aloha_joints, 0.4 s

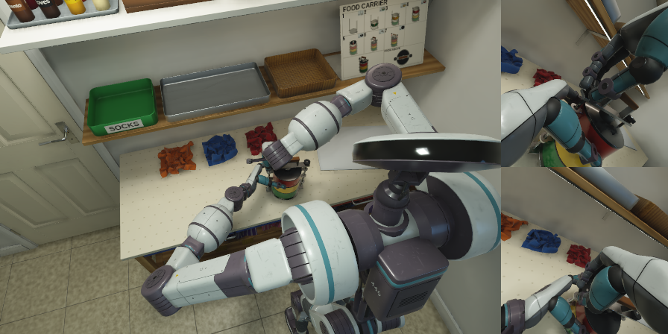R joints 109 10 -106 119 56 -96 127, 530 143 1021, 0 1 -100, 96 -28 0, 13, tips 22 42 152, 35 68 154, 9 83 155. L joints 28 59 -47 115 137 -13 -11, 525 89 935, -12 -96 -26, -99 13 0, 111, tips 22 9 153, 30 -124 155, 7 -121 155. Torso joints 530. Base. Camera -160 389 2036, 56 -14 -81, -27 -96 -2
[0.497, 1.028, -0.820, 2.003, 2.398, -0.231, -0.188, 0.94, 0.022, 0.009, 0.153, 0.030, -0.124, 0.155, 0.007, -0.121, 0.155, 1.908, 0.179, -1.857, 2.069, 0.971, -1.676, 2.218, 0.11, 0.022, 0.042, 0.152, 0.035, 0.068, 0.154, 0.009, 0.083, 0.155, 0.530, 0.000, 0.000, 0.000]

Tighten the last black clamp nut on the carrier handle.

[0.504, 1.027, -0.826, 1.994, 2.398, -0.243, -0.185, 0.81, 0.021, -0.018, 0.157, 0.029, -0.117, 0.157, 0.008, -0.112, 0.156, 1.869, 0.116, -1.820, 1.985, 1.103, -1.842, 2.455, 0.00, 0.024, 0.060, 0.146, 0.032, 0.058, 0.150, 0.008, 0.067, 0.148, 0.530, 0.000, 0.000, 0.000]
